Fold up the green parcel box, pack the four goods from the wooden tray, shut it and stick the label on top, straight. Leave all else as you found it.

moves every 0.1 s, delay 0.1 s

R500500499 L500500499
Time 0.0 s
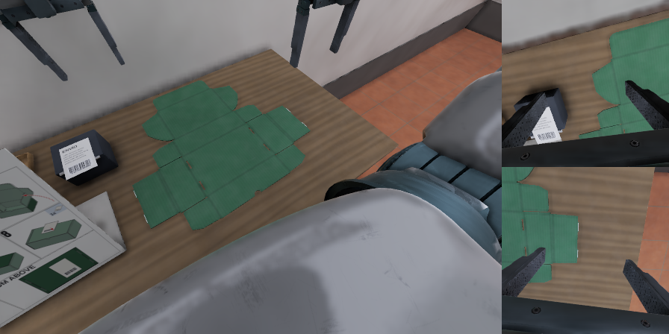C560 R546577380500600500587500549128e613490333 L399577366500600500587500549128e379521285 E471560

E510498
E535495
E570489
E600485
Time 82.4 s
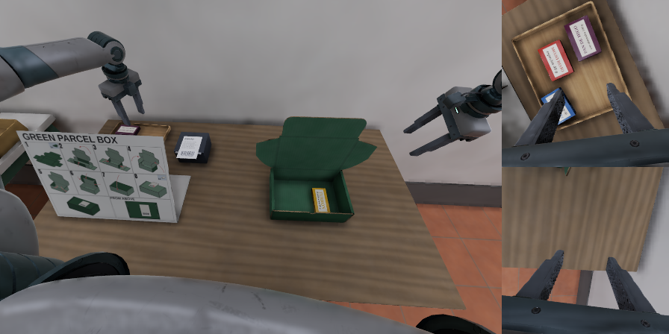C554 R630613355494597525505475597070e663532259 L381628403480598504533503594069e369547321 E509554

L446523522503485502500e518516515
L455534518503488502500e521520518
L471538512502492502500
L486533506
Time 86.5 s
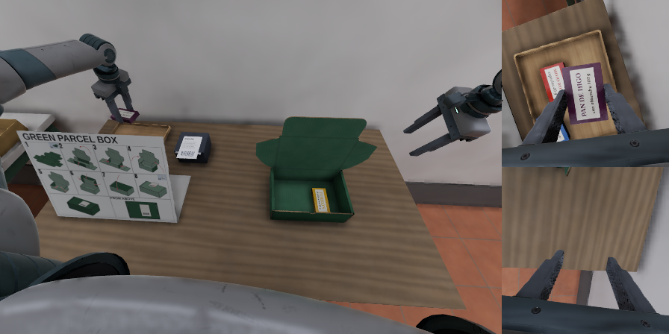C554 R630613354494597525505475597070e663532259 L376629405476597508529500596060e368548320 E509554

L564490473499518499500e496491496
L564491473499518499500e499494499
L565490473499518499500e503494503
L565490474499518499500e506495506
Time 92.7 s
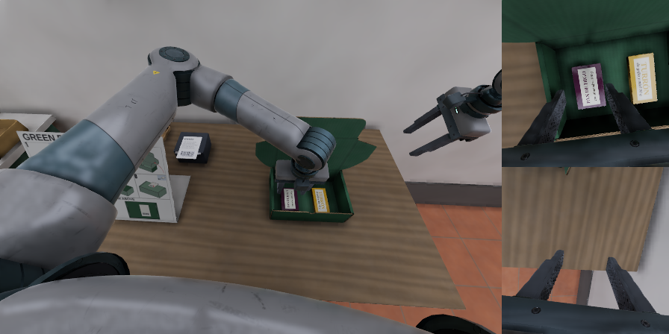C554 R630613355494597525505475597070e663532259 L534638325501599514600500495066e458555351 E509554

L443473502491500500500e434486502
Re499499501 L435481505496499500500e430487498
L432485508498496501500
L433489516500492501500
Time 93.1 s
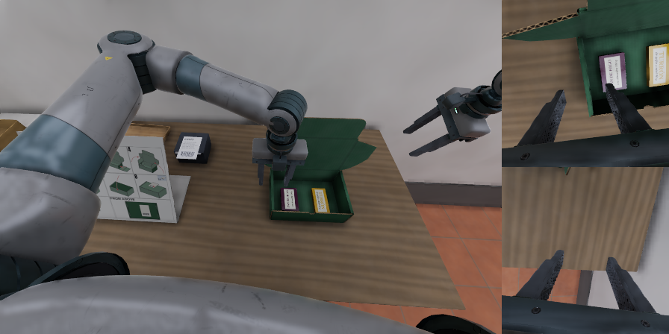C554 R630613354494597525505475597070e663532259 L517627326501600501600499495066e436549352 E509554

L435491523501488502500
L438493531501484502500
L441495536501480503500
L445496539502478503500e447493480
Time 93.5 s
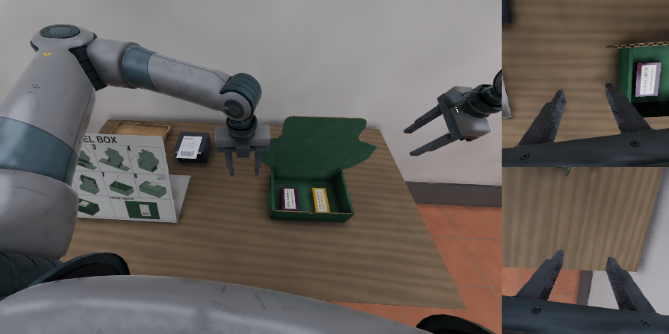C554 R630612354494597525505475597070e663531259 L495623333500600501600500508066e412546347 E509554

L448497541502477503500e454493480
L450497541502476502500
L451497541502476502500
L451497541503476503500
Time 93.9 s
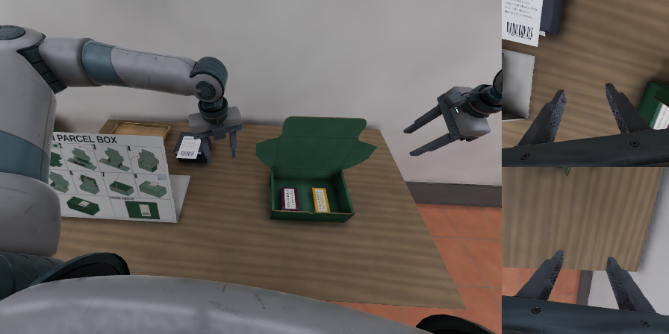C554 R630612354494597525505475597070e663531259 L474621349496600502592503538066e391544338 E509554

L451497541503477503500
L450498541503476503500
L450498540503477502500e479497485
L449499536503476502500
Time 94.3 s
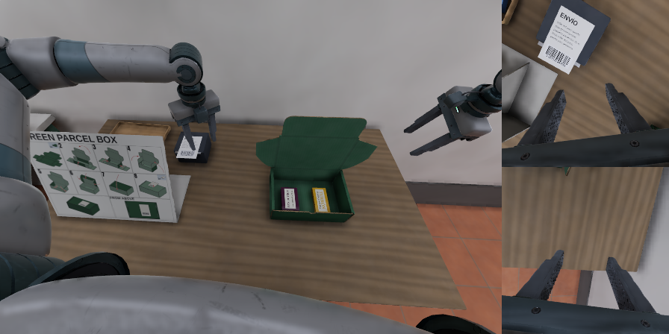C554 R630612355494597525505475597070e663531259 L459620362493600503580504560066e384544333 E509554

L448501532503476502500
L446504526502476503500
L444506522502477503500
L443509517502477503500e480504483
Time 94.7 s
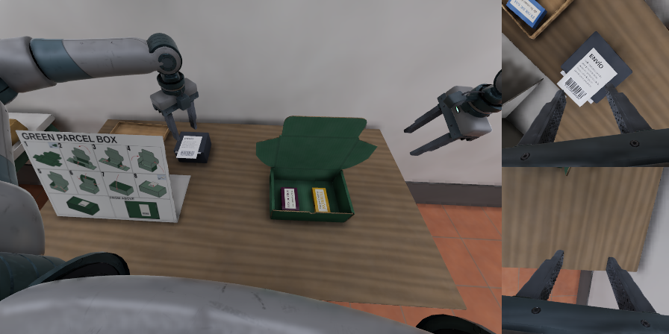C554 R630612355494597525505475597070e663531259 L439621375489599503556504582066e374544326 E509554

L442511512503477502500e478503480
L440513506503477502500
L439514503503476502500
L438516500503476503500
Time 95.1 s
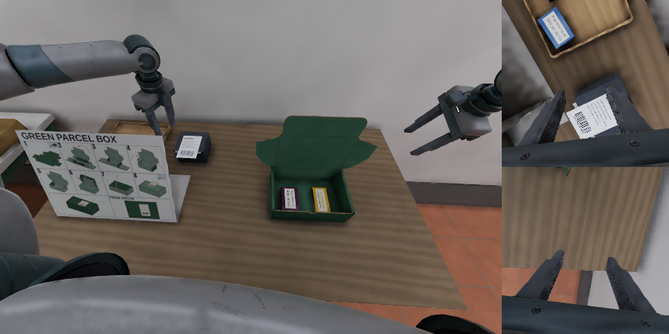C554 R630612354494597525505475597070e663531259 L421624379487599502535503594066e368545321 E509554

L439519500502477503500
L444529499502479502500e484510483
L453538499502483502500
L469541499501488501500
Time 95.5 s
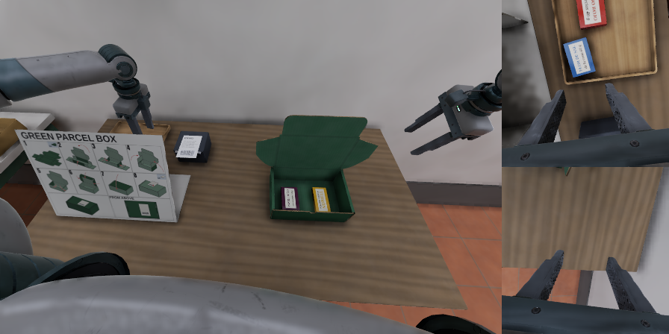C554 R630612355494597525505475597070e663531259 L398633379484599500504501600066e360549312 E509554

L484536499501494501500
L495522500
hold
L500502499
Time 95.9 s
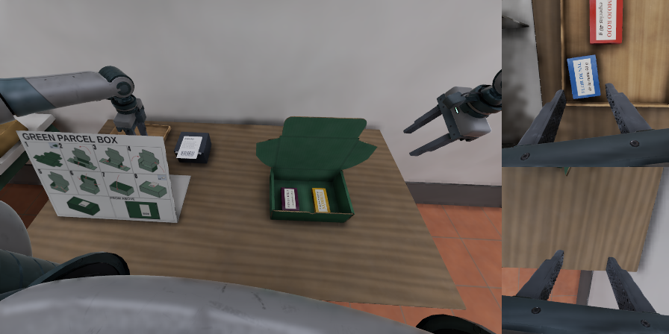C554 R630613354494597525505475597070e663531259 L392644379483599499496501600066e360553311 E509554

hold
hold
L500500499
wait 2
L501500499
hold
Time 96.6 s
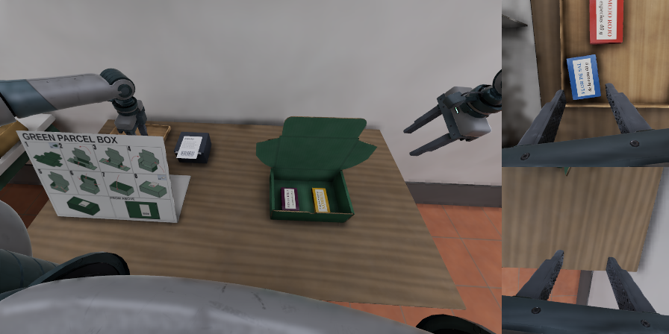C554 R630612355494597525505475597070e663531259 L392645379483598499496500600066e360554311 E509554

hold
L502506500
L502512500
L503521501
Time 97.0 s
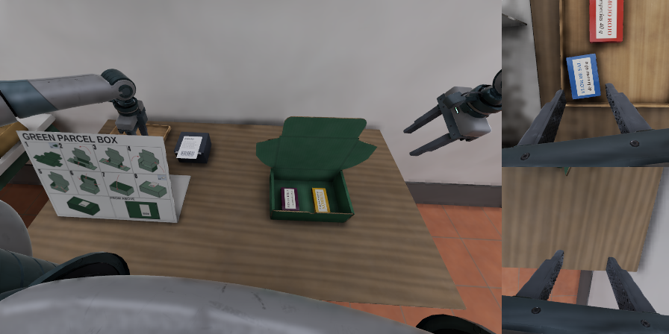C554 R630612355494597525505475597070e663531259 L393646379483598499497500600066e361554312 E509554

L502525501
L501523500
L501518500
L501513500
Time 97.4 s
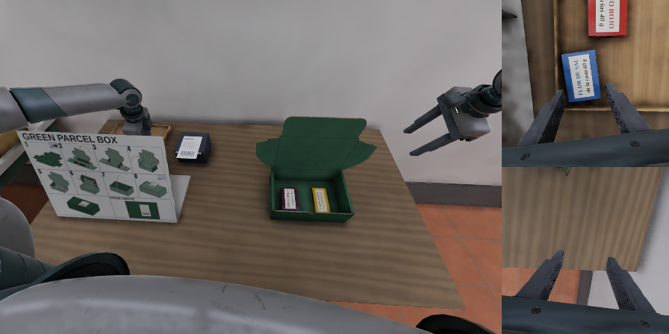C554 R630613355494597525505475597070e663531259 L393654380483598499496500600066e362557313 E509554

L500511500
hold
hold
L500501499
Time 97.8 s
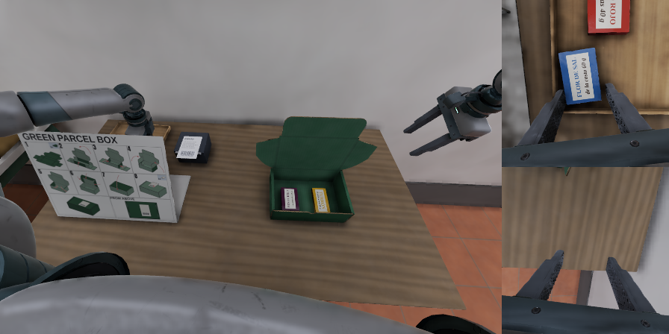C554 R630612355494597525505475597070e663531259 L393657380483598499496500600066e363559314 E509554

L500500499500500500484
hold
hold
hold
L500498499e500497500
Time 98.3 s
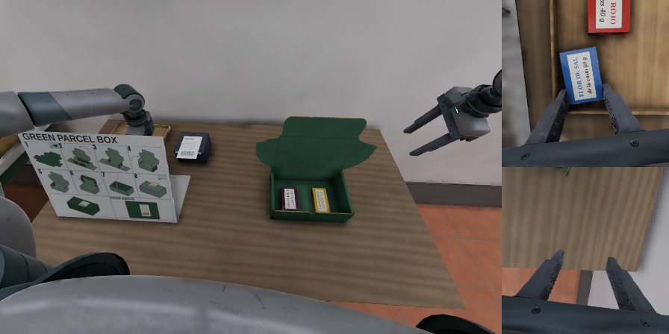C554 R630612355494597525505475597070e663531259 L393657380483598499496500600055e363559314 E509554

L500490499e498492498
L500478499e497489498
L500460499e495483496
L503446499500501500500
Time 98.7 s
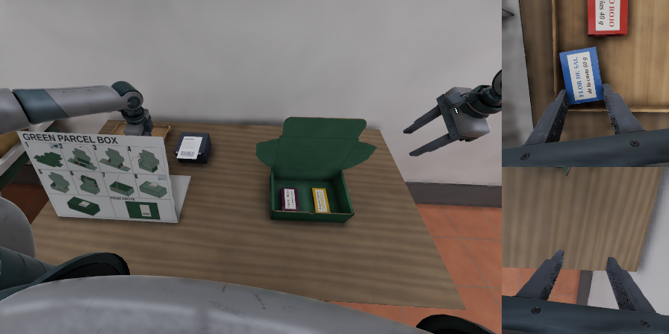C554 R630613354494597525505475597070e663531259 L393653380483599500496500600055e362557314 E509554

L514439499500505500500
L526443499500510500500
L541456499499516500500
L552469499499520500500e516485518
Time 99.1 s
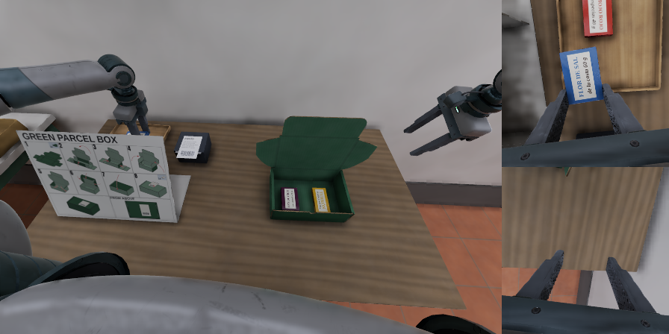C554 R630612355494597525505475597070e663531259 L401631380483599502507499600055e361549313 E509554

L558478498499523501500
L560482498500524500500
L560484495500524500500
L558487492500523499500
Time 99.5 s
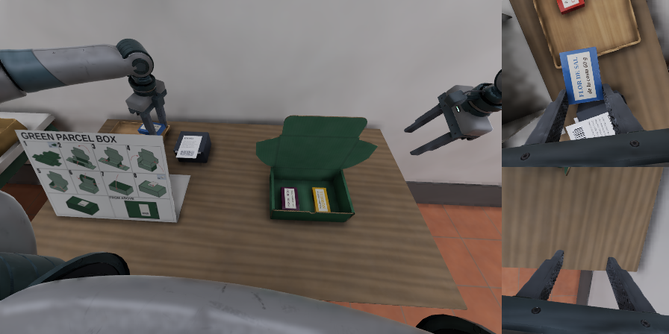C554 R630612355494597525505475597070e663531259 L419624380483598505531500595055e367545319 E509554

L556489488500523500500
L555491484500523500500e523494520
L554493478500523500500e522492518
L553495474500523499500
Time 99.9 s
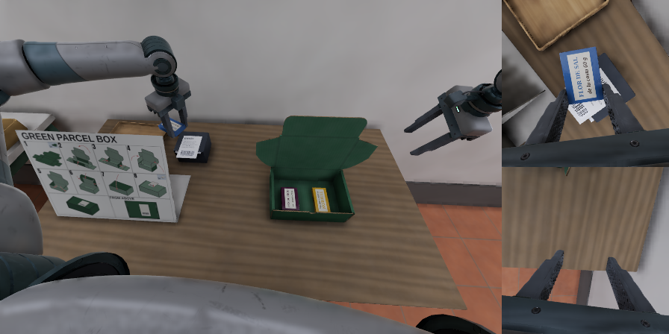C554 R630612354494597525505475597070e663532259 L438621376485598510556500583055e375544326 E509554

L550498468500523499500
L549499465499523499500
L548501462499523500500
L548502460499523500500
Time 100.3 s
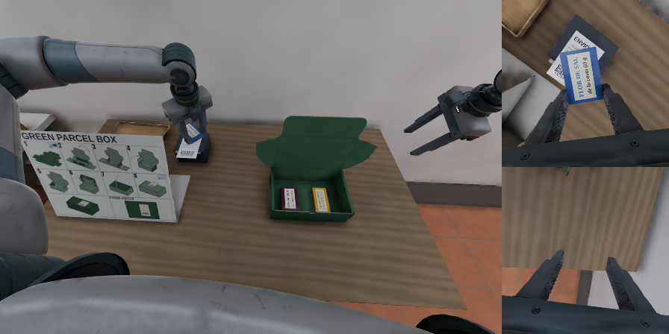C554 R630612354494597525505475597070e663531259 L456620365489598514577500564055e382542332 E509554

L547503459500523500500e531498519
L547503458500523500500e535498520
L547503458500523500500e537497520
L548503458499523499500
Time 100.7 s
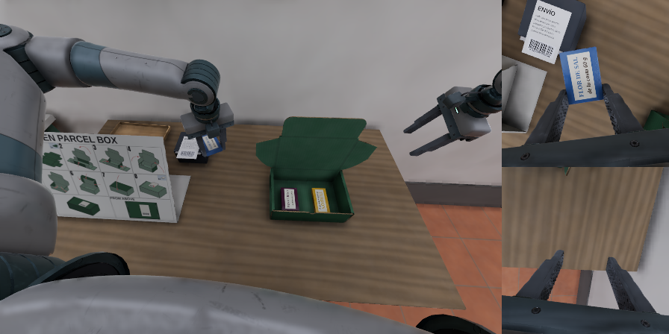C554 R630613355494597525505475597070e663532259 L473622351492598517592500540055e393543339 E509554

L549503458499523499500
L550502459499523499500
L553504461500521500500
L556506464500518500500
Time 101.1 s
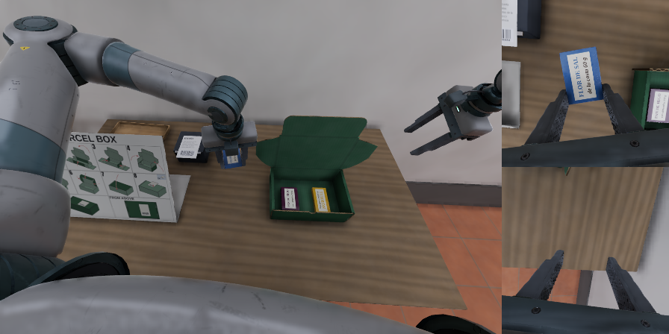C554 R630612355494597525505475597070e663531259 L490622337498598517599500514055e408542346 E509554

L560507469500514500500e572505515
L562508474500510499500e573505510
L564509479500506499500
L564511482
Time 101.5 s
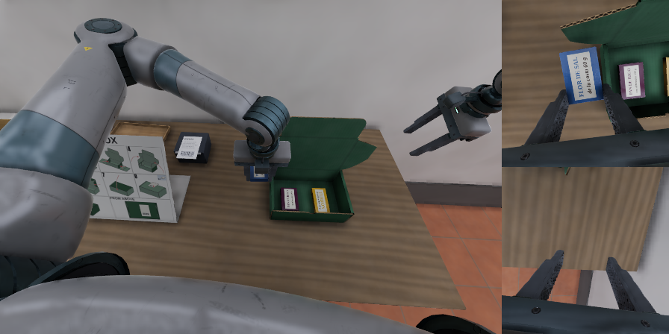C554 R630613355494597525505475597070e663531259 L511625327500598517600501497055e433545351 E509554

L565511485
L565511487
L565511487
L565510488e562509487
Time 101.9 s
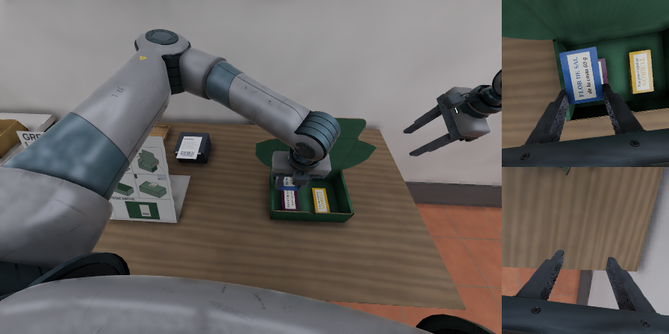C554 R630613354494597525505475597070e663531259 L534629322500599517600501496055e458549351 E509554

L564510487e560508484
L562510488
L551509490
L538506493
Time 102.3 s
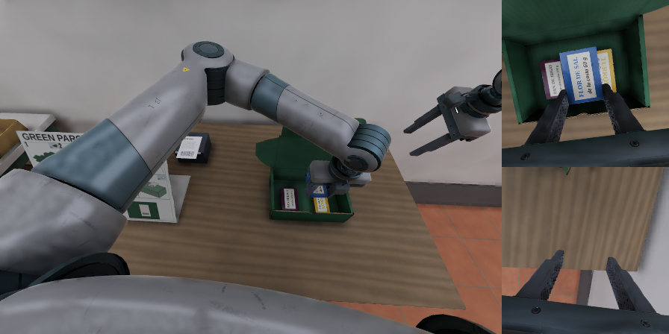C554 R630613355494597525505475597070e663531259 L559633318500599517600501496055e484553344 E509554

L521503496
hold
hold
L499500500
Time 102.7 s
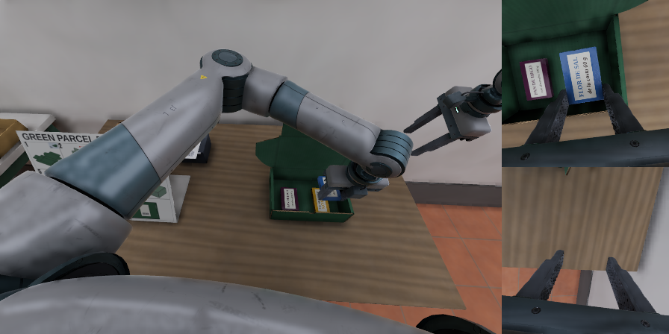C554 R630612355494597525505475597070e663531259 L564634317501598517600500496055e489554342 E509554

hold
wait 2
L498499500
hold
L498499500
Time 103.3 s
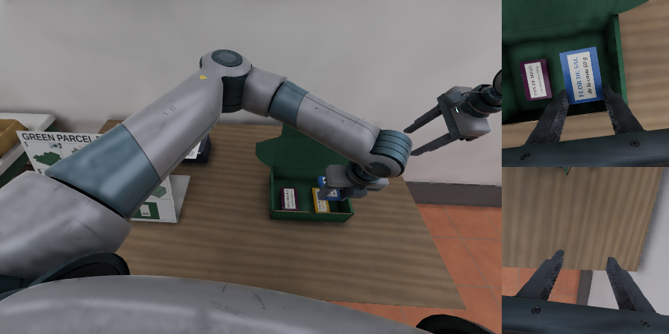C554 R630612355494597525505475597070e663531259 L564634317501598517600500496055e488554342 E509554

hold
hold
L499506499
L499514499
L499528499
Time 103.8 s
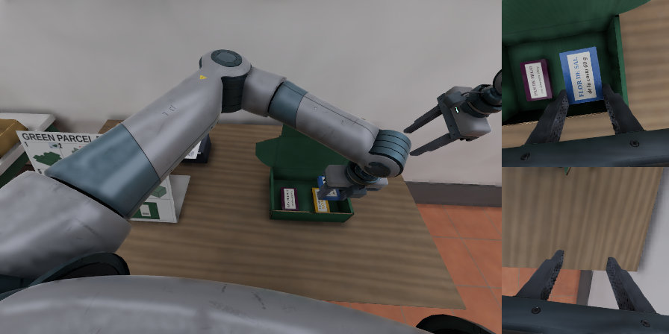C554 R630612355494597525505475597070e663531259 L564635317501598517600500496055e488554342 E509554

L499537500
L499541500e503524496
L500537500e503520496
L499528499
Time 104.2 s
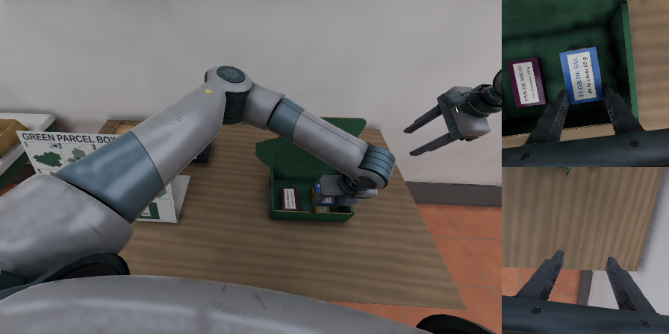C554 R630613355494597525505475597070e663531259 L564649317500598517600500496055e489563341 E509554

L499519499
hold
L499504499500500500514
hold
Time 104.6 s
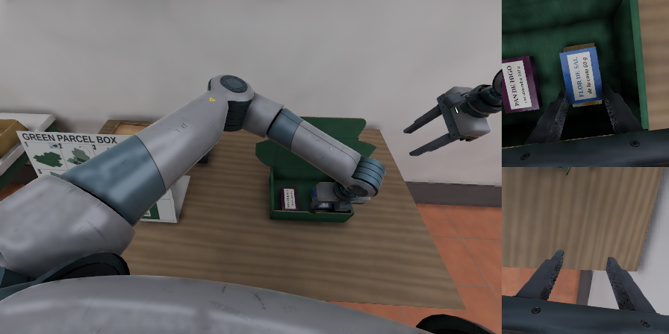C554 R630613355494597525505475597070e663531259 L564654317501598517600500496056e490566341 E509554

hold
hold
L499497499
L499482500
L498466502499500500500
